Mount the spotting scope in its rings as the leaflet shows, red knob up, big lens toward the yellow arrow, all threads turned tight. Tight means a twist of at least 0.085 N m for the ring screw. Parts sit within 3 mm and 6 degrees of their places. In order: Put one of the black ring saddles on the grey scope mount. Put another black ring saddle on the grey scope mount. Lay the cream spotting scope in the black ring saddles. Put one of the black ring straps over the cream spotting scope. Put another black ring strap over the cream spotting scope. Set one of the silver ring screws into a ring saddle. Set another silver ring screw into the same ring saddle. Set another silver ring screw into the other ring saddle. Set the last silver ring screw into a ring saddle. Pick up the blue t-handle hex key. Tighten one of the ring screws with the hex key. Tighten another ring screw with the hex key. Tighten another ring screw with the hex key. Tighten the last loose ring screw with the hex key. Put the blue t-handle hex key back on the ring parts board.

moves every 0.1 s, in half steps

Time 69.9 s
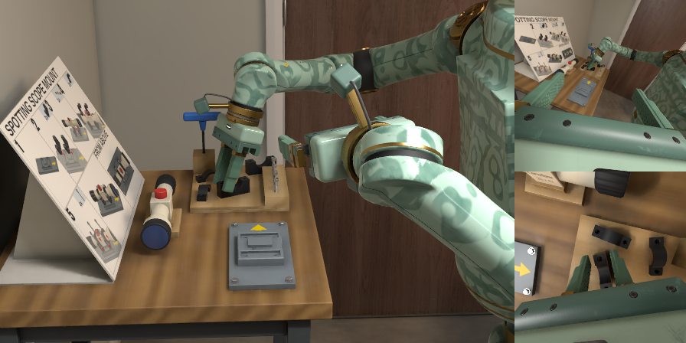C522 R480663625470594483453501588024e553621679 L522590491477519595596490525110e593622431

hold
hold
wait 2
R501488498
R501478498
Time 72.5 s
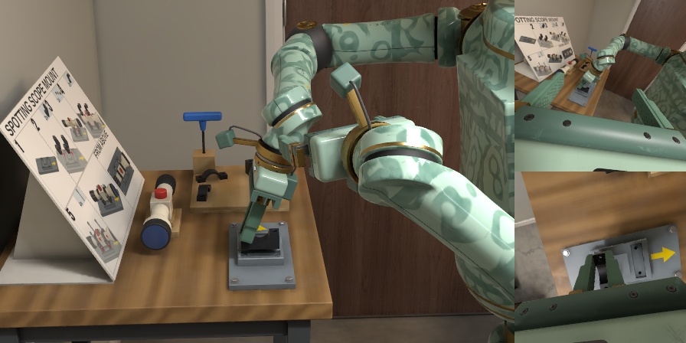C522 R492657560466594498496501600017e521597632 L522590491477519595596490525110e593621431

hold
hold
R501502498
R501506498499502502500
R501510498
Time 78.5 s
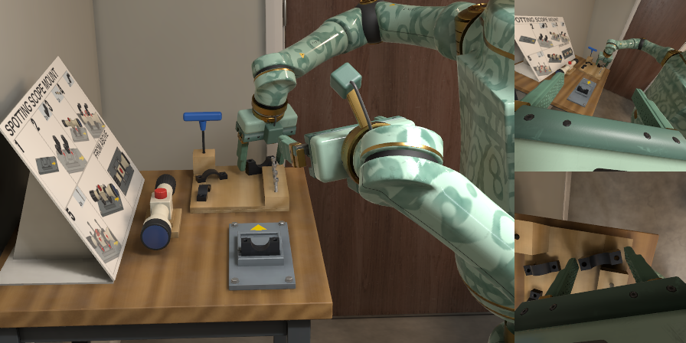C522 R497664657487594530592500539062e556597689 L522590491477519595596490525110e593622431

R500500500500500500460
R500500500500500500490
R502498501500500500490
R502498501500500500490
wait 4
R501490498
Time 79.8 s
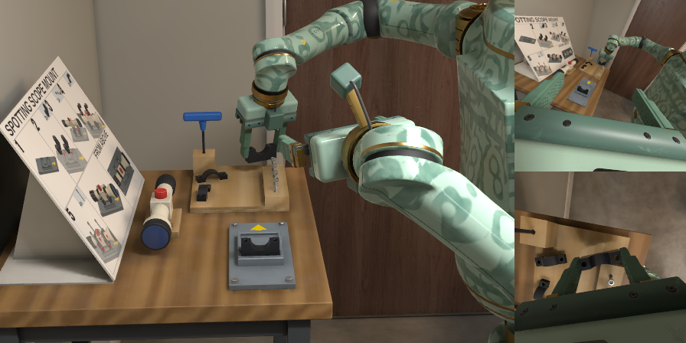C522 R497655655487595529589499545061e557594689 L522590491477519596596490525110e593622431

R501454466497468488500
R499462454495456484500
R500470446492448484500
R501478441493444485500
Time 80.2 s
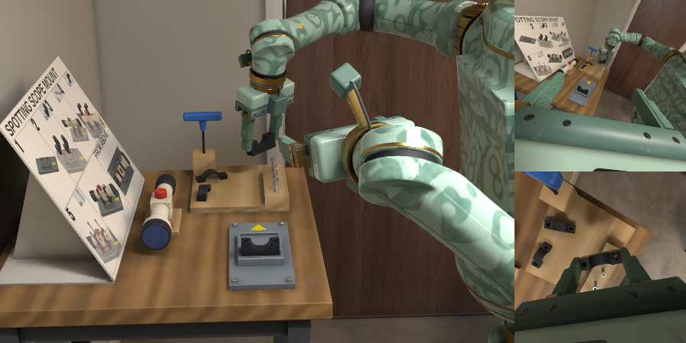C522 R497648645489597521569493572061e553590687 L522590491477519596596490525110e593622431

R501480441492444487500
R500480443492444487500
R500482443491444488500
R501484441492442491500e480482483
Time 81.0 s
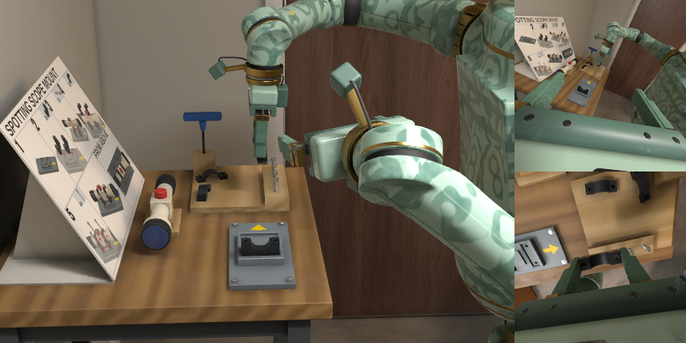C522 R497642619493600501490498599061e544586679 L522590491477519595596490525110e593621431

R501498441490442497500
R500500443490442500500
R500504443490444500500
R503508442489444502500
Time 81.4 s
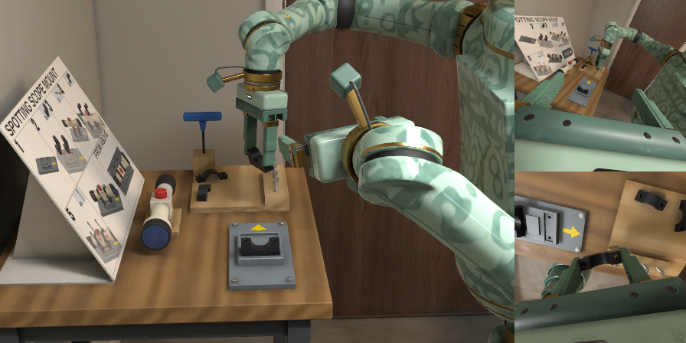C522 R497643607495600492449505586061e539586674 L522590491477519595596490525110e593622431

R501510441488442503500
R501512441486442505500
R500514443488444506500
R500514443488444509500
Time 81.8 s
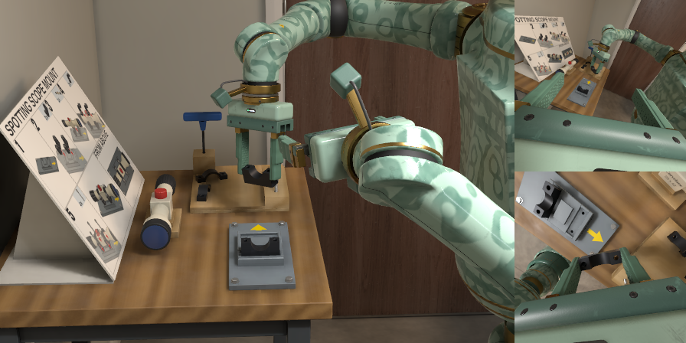C522 R497646594497598481418508556061e535589668 L522590491477519595596490525110e593621431

R501514441487444510500
R501516441487444510500
R500518443487446510500
R501524448486450512500
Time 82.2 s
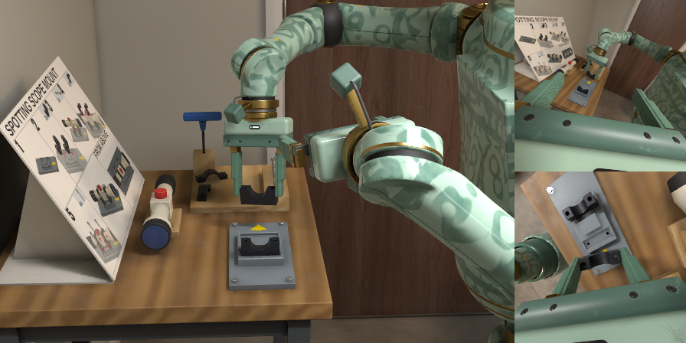C522 R497650582499596472402505518061e531592662 L522590491477519595596490525110e593621431

R500528456487456510500
R501532468491468508500
R501532478495480506500
R502528491
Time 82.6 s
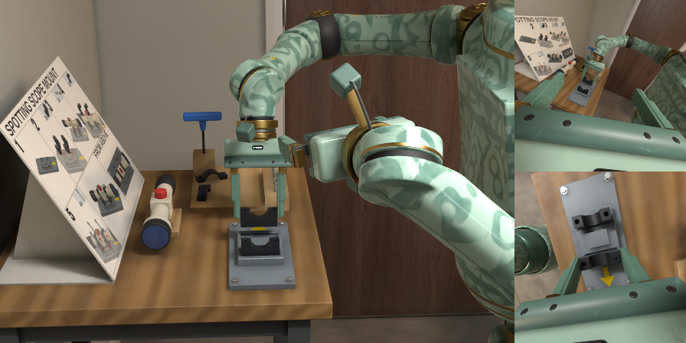C522 R497656575500594467400499497061e529597659 L522590491477519595596490525110e593621431

R501520498499498502500
hold
hold
hold
R502502501
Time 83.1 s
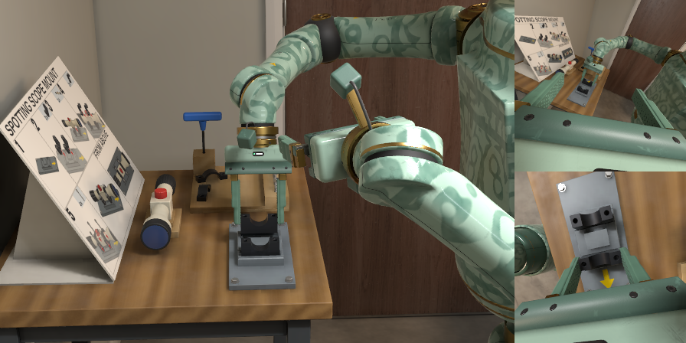C522 R498658575500594466400499497061e529599658 L522590491477519595596490525110e593621431

R502506501
R502510501
R500512500
R500512500
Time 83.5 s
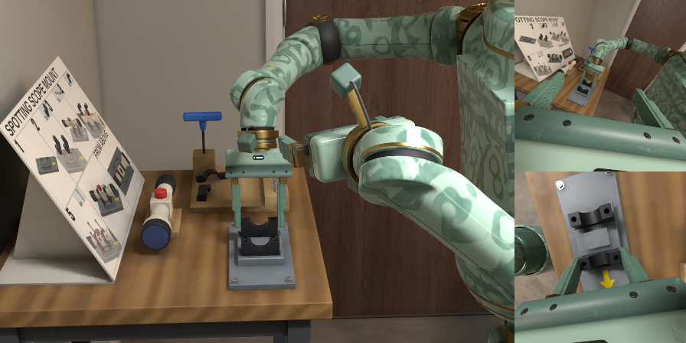C522 R498661576500594467400499497061e530600658 L522590491477519595596490525110e593621431

R502508501
R502506501
R500504500
hold
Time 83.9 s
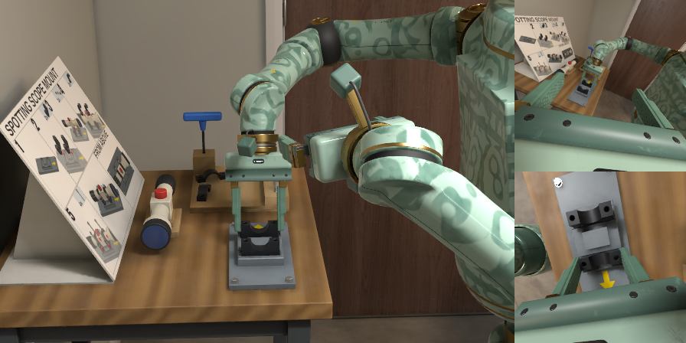C522 R498662576500594466400499497061e530601658 L522590491477519596596490525110e593622431

hold
R500500500502498501511
hold
R500500500500500500500
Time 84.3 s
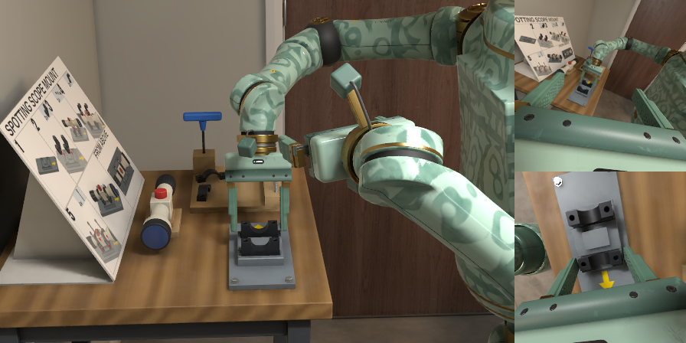C522 R497662576500594467400499496072e529601658 L522590491477519596596490525110e593622431

hold
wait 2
R502490501
R500478500
R496458502
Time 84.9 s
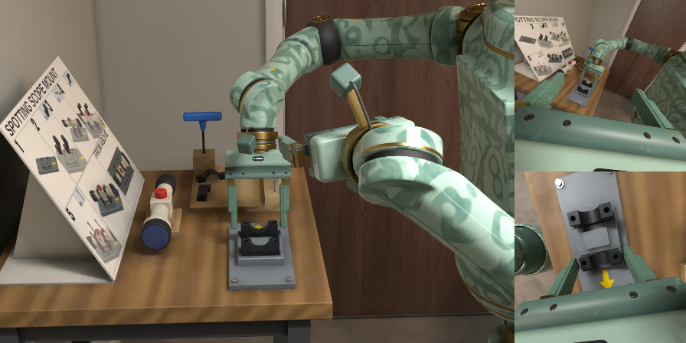C522 R497660576500594467400499497072e529600658 L522590491477519596596490525110e593621431

R492440504503500500500
R483420510504500501500
R476408512506500499500
R471404516507500500500
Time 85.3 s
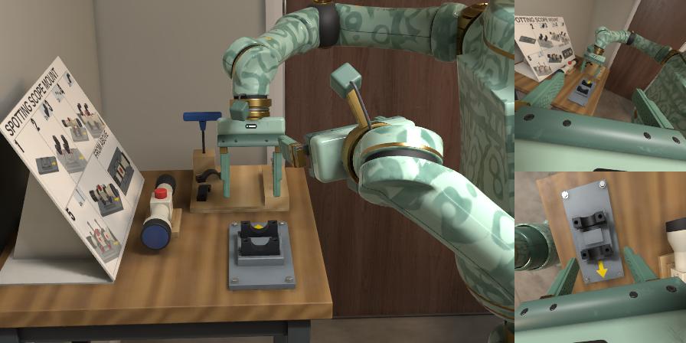C522 R494644578500595469400499497072e529590658 L522590491477519596596490525110e593622431

R468402516507500500494
R466402519508500499500
R462404521510500500493
R453414523512500501500
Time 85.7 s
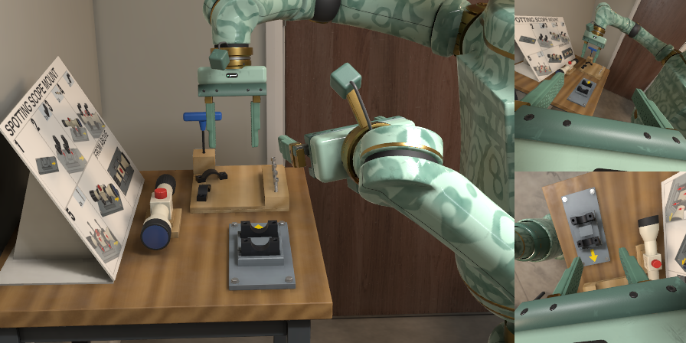C522 R486624582500597475400499496059e528577654 L522590491477519595596490525110e593622431

R447426528512500501497
R442454532513500500500
R438484534514500501500
R438522534514500501500
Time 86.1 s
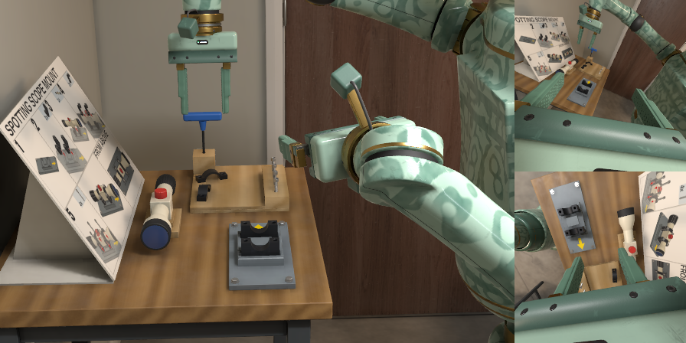C522 R474613588501599484400500496056e527568645 L522590491477519595596490525110e593622431

R440554530514500501500
R446580530513502502500
R450590528512500501500
R454594526512500501500
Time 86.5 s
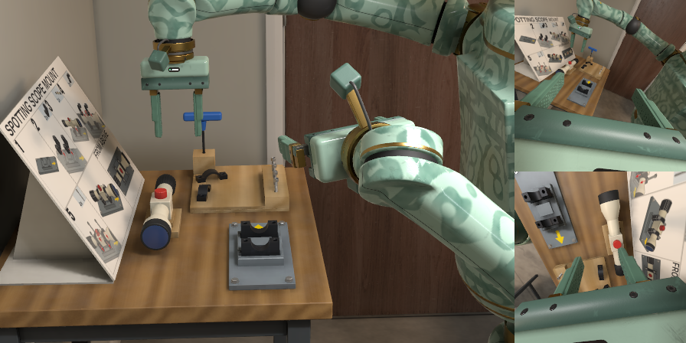C522 R462627594501600493400501496056e523575637 L522590491477519595596490525110e593621431

R458592524510500503500
R466582519509500502500
R475568514506500502500
R484548508
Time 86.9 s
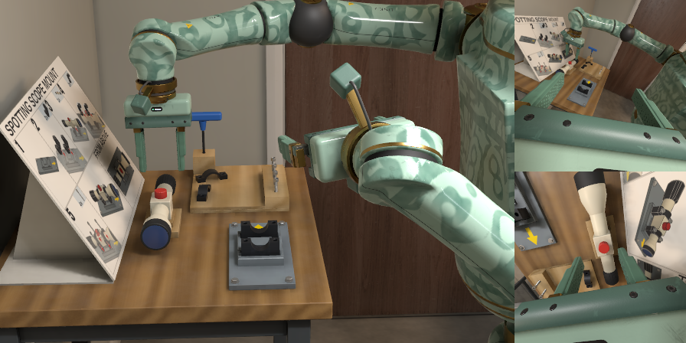C522 R455644598501600499400501497056e521585628 L522590491477519595596490525110e593621431

R492530504503500502500
hold
R499504502
hold
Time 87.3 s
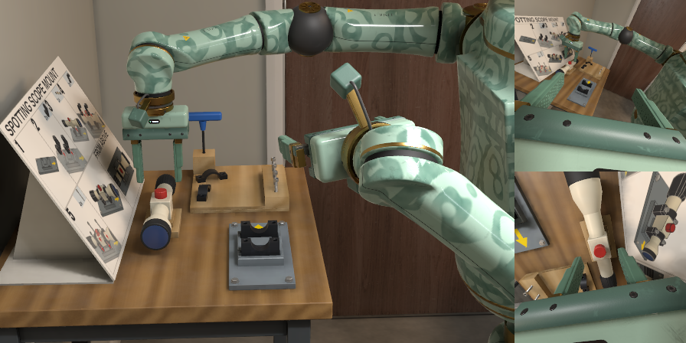C522 R454648599500600500400500497056e521587626 L522590491477519595596490525110e593621431

hold
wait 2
R501508498
R501520498
R501538498
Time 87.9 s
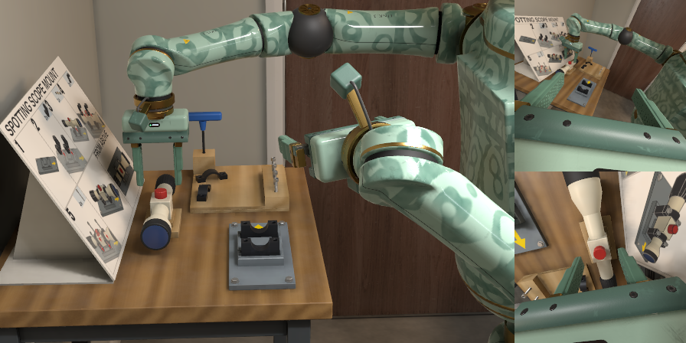C522 R454650598500600500400500497056e521589626 L522590491477519595596490525110e593621431

R503550500502500501500
R501550498
R500544500
R500530500
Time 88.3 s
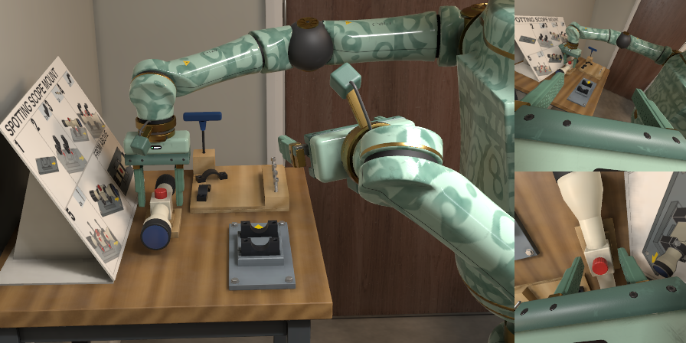C522 R454661598500600501400500497056e521594624 L522590491477519595596490525110e593621431

R502516501
hold
hold
hold
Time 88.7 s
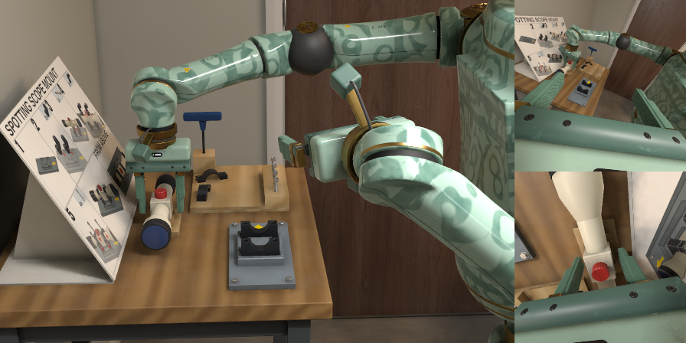C522 R454663598499600501400499497056e521596624 L522590491477519595596490525110e593621431

R500500500500500500460
R500500500500500500460
R500498500500500500460
R500498500500500500490
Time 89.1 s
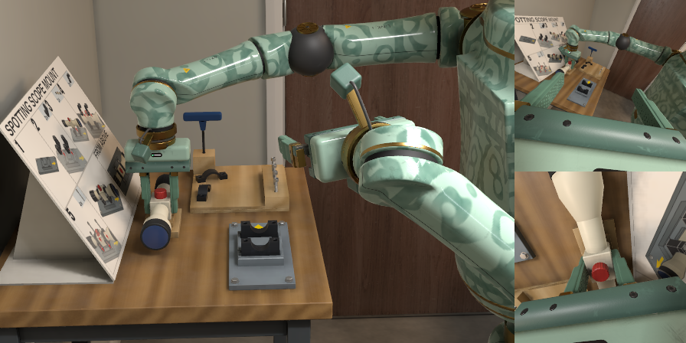C522 R454663598500600501400500497035e521596624 L522590491477519595596490525110e593621431

R500498500500500500490
R502498501500500500490
hold
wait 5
R503498500
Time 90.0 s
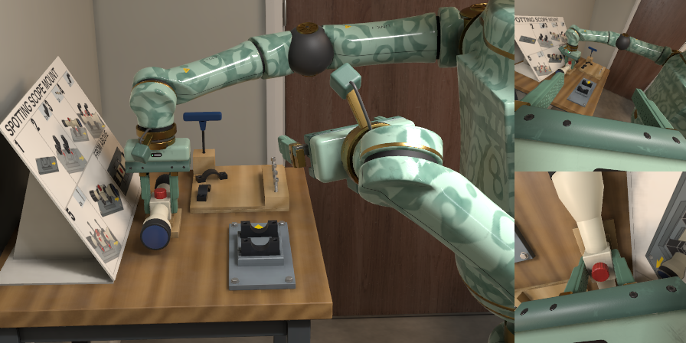C522 R454663598500600501400500497036e521596624 L522590491477519596596490525110e593621431

hold
hold
hold
R503488500
R503476500
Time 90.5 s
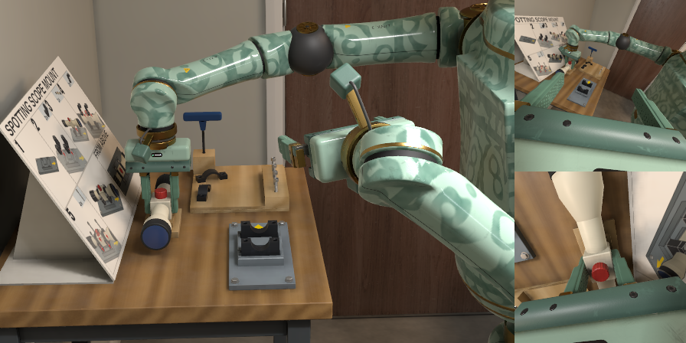C522 R454662598500600501400500497036e521595624 L522590491477519596596490525110e593622431

R503460500500502500500
R504446498500506500500
R508444496500516500500
R513452492500526500500
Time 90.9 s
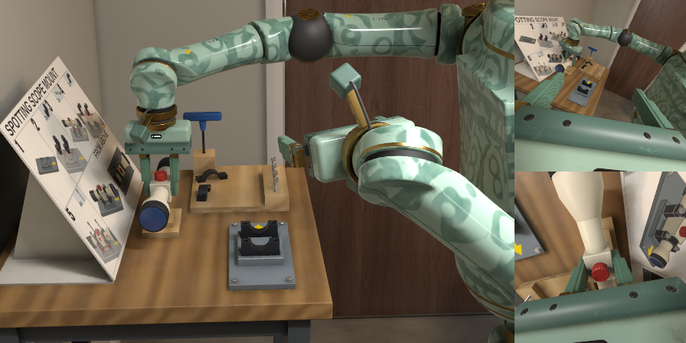C522 R455653598500600501400500502036e521589627 L522590491477519596596490525110e593621431

R521468488497538500500
R525482483497548500500
R527492483500554500500
R530496480500556500500
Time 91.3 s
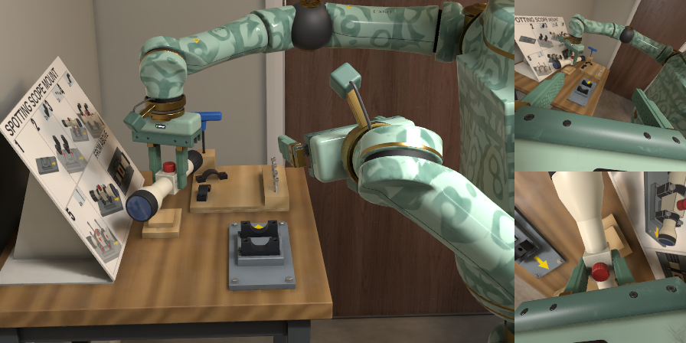C522 R459649595500600501407499535036e521586632 L522590491477519596596490525110e593622431

R530498480499556502500
R530498480499556502500
R529496481498556499500
R529496481498556499500
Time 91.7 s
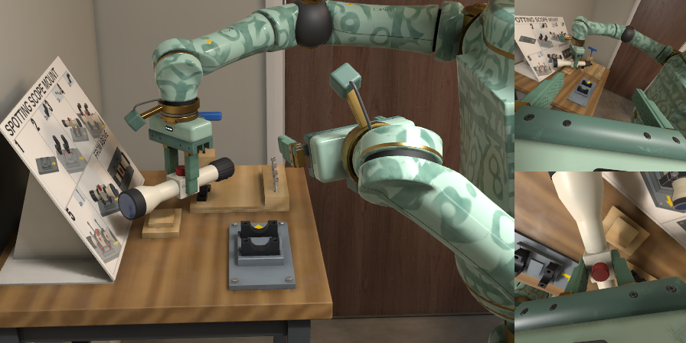C522 R465649590499600501429499571036e522586635 L522590491477519596596490525110e593622431

R529498481500556500500
R530498483500556500500
R529496481500556500500
R530496480500556500500
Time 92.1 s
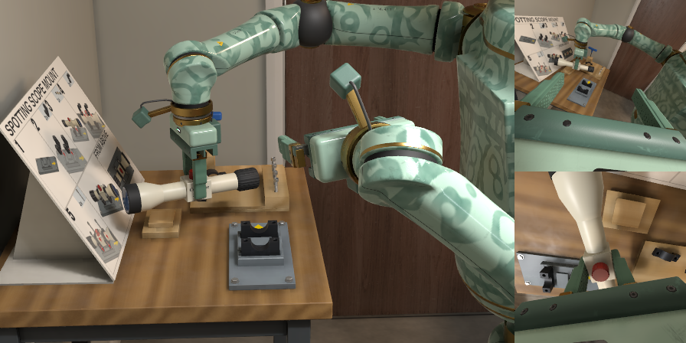C522 R471649587500600501464499593036e522586637 L522590491477519596596490525110e593621431

R530496480499556502500e500514510
R530498480499556502500e502518511
R529498481498556499500e501510506
R529496481498556499500
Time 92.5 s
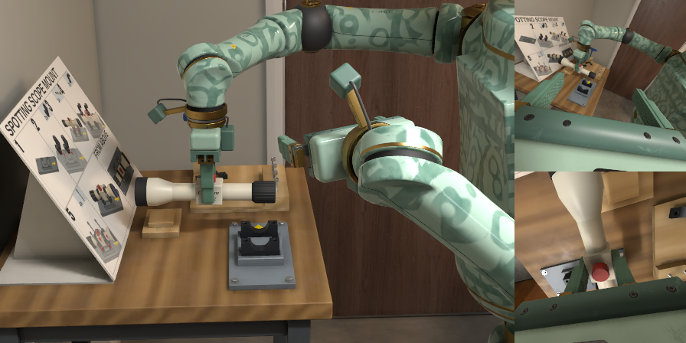C522 R477649582500600500506500600036e522589639 L522590491477519595596490525110e593622431

R529496481500556500500
R529498481500556500500
R531498481500556500500
R529498481500556500500
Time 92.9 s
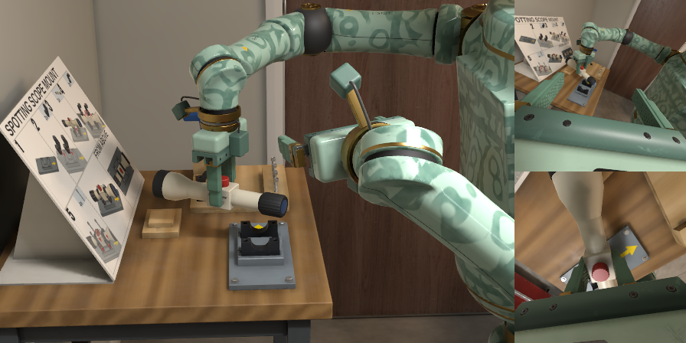C522 R483649578500600500546500589036e522591639 L522590491477519596596490525110e593622431

R529496481500556500500
R529496481500556500500
R530498480500556500500
R529498481500556500500
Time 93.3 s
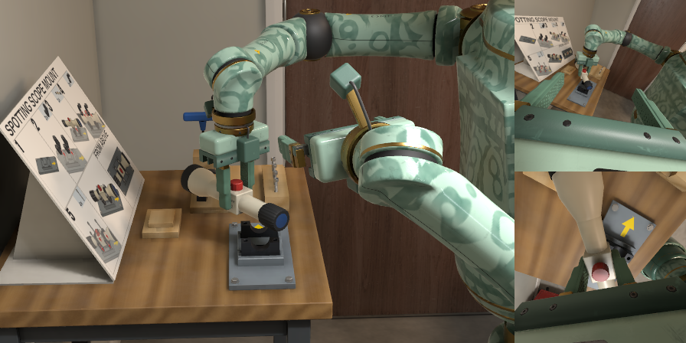C522 R489649574500600500579500562036e522593639 L522590491477519596596490525110e593622431

R529498481500556500500
R529498481500556500500
R527502483500552500500
R525506483500548500500
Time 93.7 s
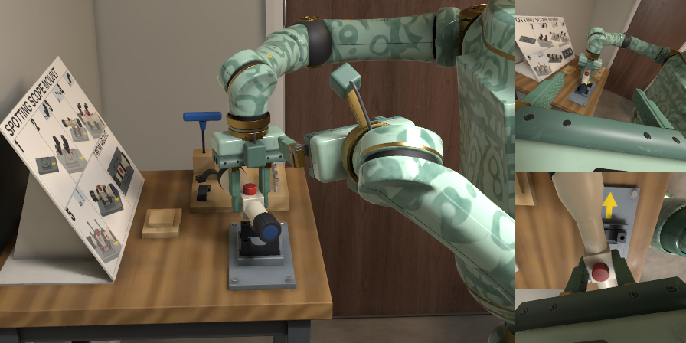C522 R495649570500600500597500525036e522596638 L522590491477519596596490525110e593622431

R520512487500536500500
R514514491500526500500
R508516496500514500500
R506512499
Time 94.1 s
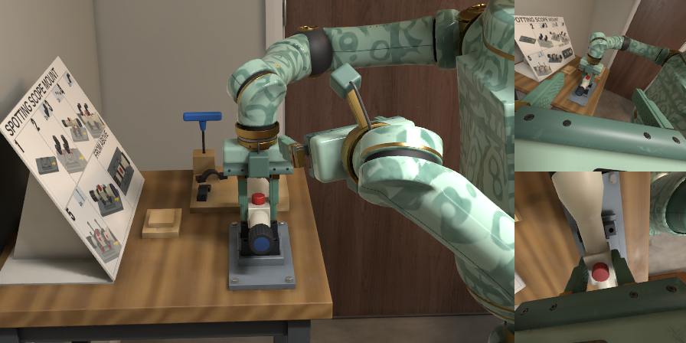C522 R498653568500600500600500504036e522600636 L522590491477519596596490525110e593622431

R503506500
hold
R500498500500502500500
hold
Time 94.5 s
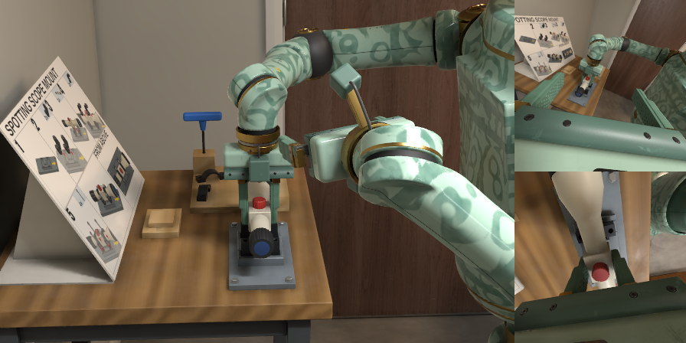C522 R498654568500600500600500504036e522601636 L522590491477519595596490525110e593622431

R502496501
R502496501
R502502501
R502510501
R502516501
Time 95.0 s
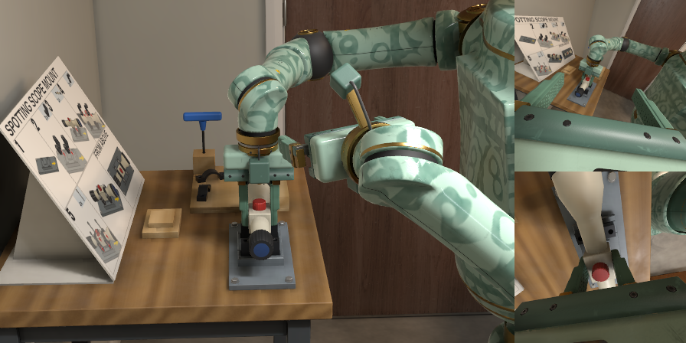C522 R498655568500600500600500503036e522602637 L522590491477519595596490525110e593622431

R502520501
R503518502
R503514502
R502508501
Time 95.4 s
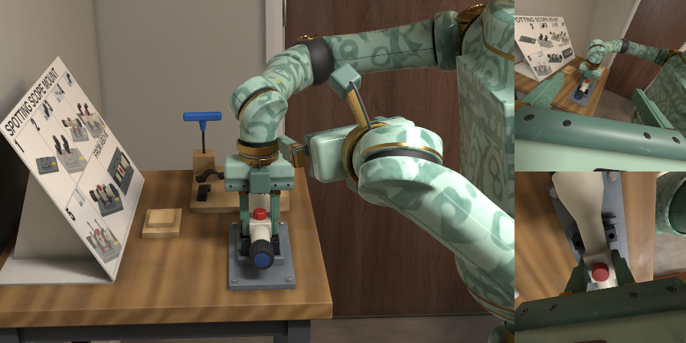C522 R498660568500600499600500503036e523604637 L522590491477519595596490525110e593622431

R500506500
hold
hold
hold
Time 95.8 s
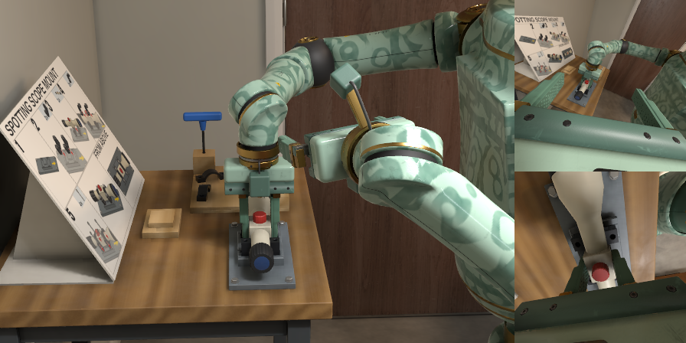C522 R498661568500600499600500504036e523605637 L522590491477519595596490525110e593622431

R502500501500500500520
hold
hold
hold
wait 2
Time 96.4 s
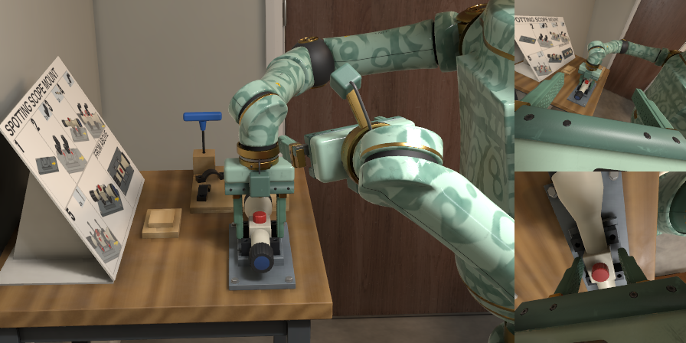C522 R498661568500600499600500504056e523605637 L522590491477519596596490525110e593622431

R501490498
R500478500500498500500
R499464504500496500500
R495454514499492502500
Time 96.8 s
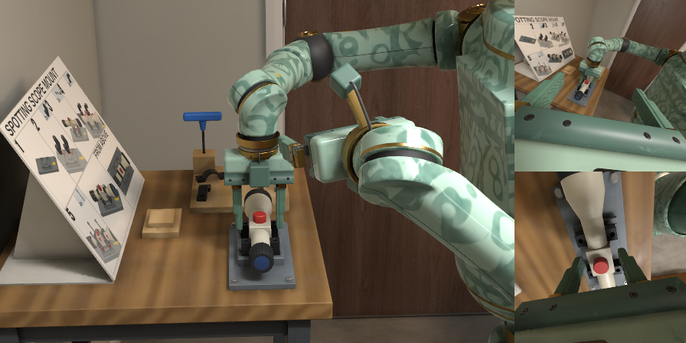C522 R498656569500600499600500506056e523603637 L522590491477519596596490525110e593622431

R490448527500482503500
R482446541502472507506
R476452557504460511500
R469460569505452514510
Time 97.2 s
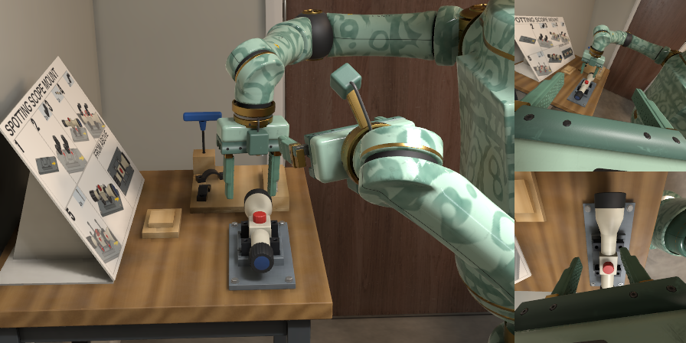C522 R493645579493600500595506529071e523594644 L522590491477519596596490525110e593622431

R465468574505448514500
R466474577506448512505
R466482577509448512500
R466488577510448513500
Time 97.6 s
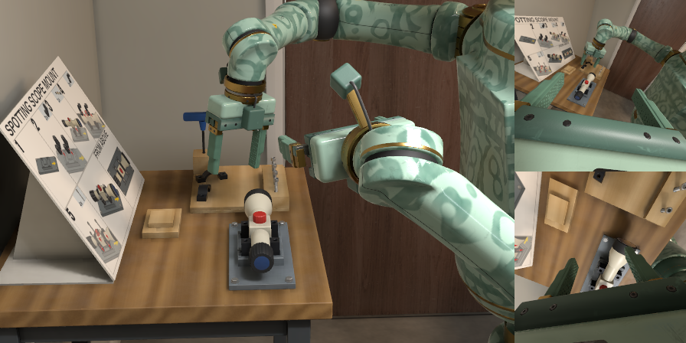C522 R486640595484599501576512564076e528588657 L522590491477519596596490525110e593622431

R467498575512448514500
R467508575512448514500
R464518575515448513500
R464526575515448513500
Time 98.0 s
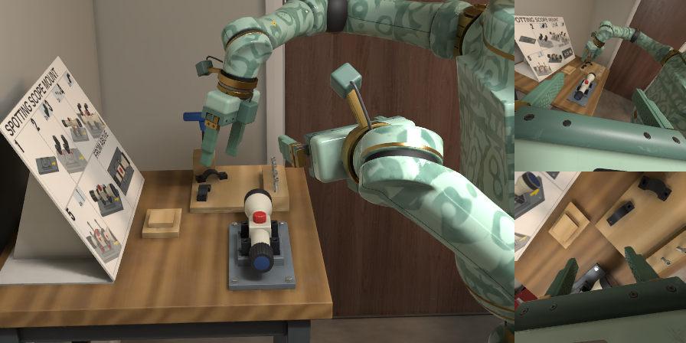C522 R478643611474596502545510589076e534587667 L522590491477519596596490525110e593622431

R468534573516450512500
R471538570516454512500
R476536557514462511500
R482534541511472508500
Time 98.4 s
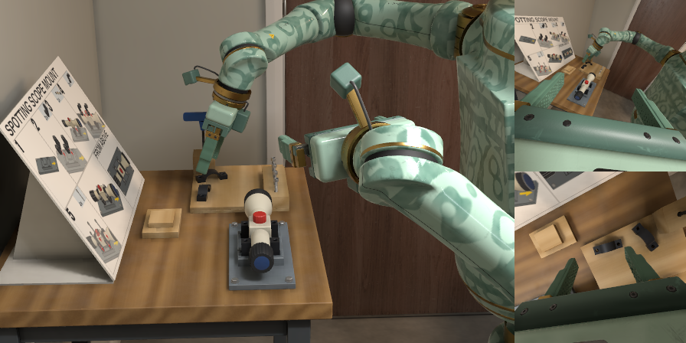C522 R472651624465594503514502599076e540590675 L522590491477519595596490525110e593622431

R488524523508484506500
R495518514503492502500
hold
hold
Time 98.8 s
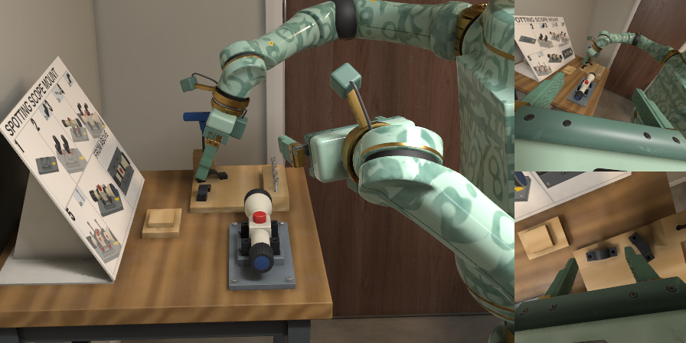C522 R471654627464593503509500600076e541592676 L522590491477519595596490525110e593622431

hold
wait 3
R500500497
hold
hold
